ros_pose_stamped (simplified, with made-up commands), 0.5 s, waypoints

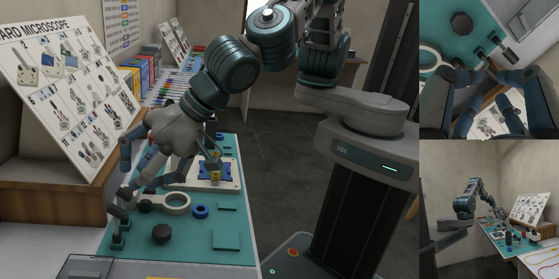R 629 -207 912, 41 -40 -82, 59 -57 57, 36, tips 0 -28 158, 28 0 158, 0 28 158, -28 0 157. Base. Camera 868 204 1215, -64 -63 -43, -72 69 7
pose: {position: {x: 0.6292, y: -0.2067, z: 0.9124}, orientation: {x: 0.878, y: 0.372, z: 0.116, w: 0.277}}
gripper: {position: 0.0364}
thumb: {thumb_x: 0.0000, thumb_y: -0.0278, thumb_z: 0.1578}
index: {index_x: 0.0281, index_y: 0.0000, index_z: 0.1578}
middle: {middle_x: 0.0000, middle_y: 0.0277, middle_z: 0.1576}
ring: {ring_x: -0.0276, ring_y: 0.0000, ring_z: 0.1574}
base: {forward: 0.0000, left: 0.0000, turn_left: 0.000}

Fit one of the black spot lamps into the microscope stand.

pose: {position: {x: 0.6495, y: -0.2261, z: 0.8720}, orientation: {x: 0.878, y: 0.372, z: 0.117, w: 0.277}}
gripper: {position: 0.0369}
thumb: {thumb_x: 0.0000, thumb_y: -0.0280, thumb_z: 0.1578}
index: {index_x: 0.0280, index_y: 0.0000, index_z: 0.1578}
middle: {middle_x: 0.0000, middle_y: 0.0280, middle_z: 0.1578}
ring: {ring_x: -0.0277, ring_y: 0.0000, ring_z: 0.1576}
